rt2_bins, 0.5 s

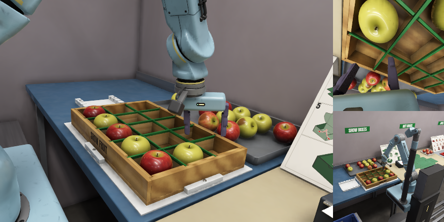R 494 47 82, 11 -2 -99, -69 72 -9, 72. Base. Camera 106 -357 299, 58 75 -30, 80 -59 8

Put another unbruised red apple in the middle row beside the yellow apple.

0 203 156 127 121 92 125 2 128 128 128
